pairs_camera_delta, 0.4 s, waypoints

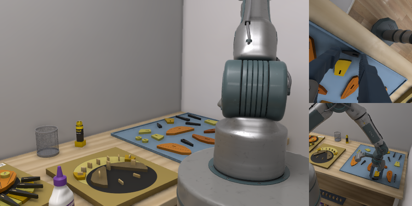R 322 128 1300, -8 99 10, -48 5 -87, 53. Base. Camera 472, 0 -97 -24

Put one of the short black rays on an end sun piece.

position x=+3 y=+15 z=+4 | base forward=+0 left=+0 turn_left=+0.0
